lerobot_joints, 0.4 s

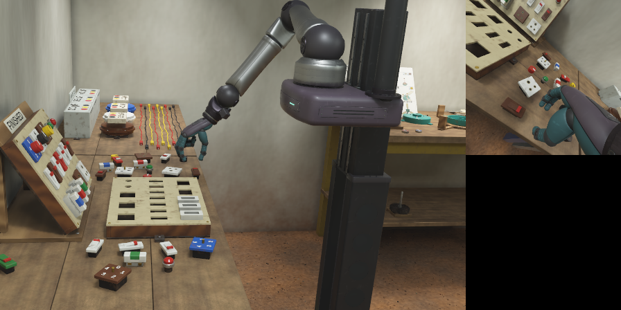R joints 93 78 40 106 31 -4 -118, 370 -296 54, 0 0 -100, 100 4 0, 42, tips 15 18 124, 23 75 125, 6 75 125, -10 40 66, -21 39 60. Torso joints 848. Base. Camera 549 1355 559, -18 -94 -28, -98 17 6
{"j1.pos": 93.3, "j2.pos": 78.3, "j3.pos": 39.7, "j4.pos": 105.7, "j5.pos": 31.3, "j6.pos": -3.6, "j7.pos": -118.3, "grip.pos": 44, "thumb_x.pos": 15.2, "thumb_y.pos": 18.3, "thumb_z.pos": 124.2, "index_x.pos": 23.4, "index_y.pos": 75.4, "index_z.pos": 125.1, "middle_x.pos": 6.0, "middle_y.pos": 75.2, "middle_z.pos": 124.9, "ring_x.pos": -9.9, "ring_y.pos": 39.9, "ring_z.pos": 66.4, "little_x.pos": -21.4, "little_y.pos": 38.8, "little_z.pos": 59.6, "t1.pos": 848.3, "forward.pos": 0.0, "left.pos": 0.0, "turn_left.pos": 0.0}

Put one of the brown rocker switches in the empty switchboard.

{"j1.pos": 97.7, "j2.pos": 80.8, "j3.pos": 44.6, "j4.pos": 113.8, "j5.pos": 34.0, "j6.pos": -12.5, "j7.pos": -124.3, "grip.pos": 22, "thumb_x.pos": 16.3, "thumb_y.pos": 36.5, "thumb_z.pos": 120.4, "index_x.pos": 22.8, "index_y.pos": 66.6, "index_z.pos": 124.0, "middle_x.pos": 6.0, "middle_y.pos": 66.4, "middle_z.pos": 123.1, "ring_x.pos": -9.9, "ring_y.pos": 40.4, "ring_z.pos": 64.9, "little_x.pos": -21.3, "little_y.pos": 39.3, "little_z.pos": 58.6, "t1.pos": 847.5, "forward.pos": 0.0, "left.pos": 0.0, "turn_left.pos": 0.0}
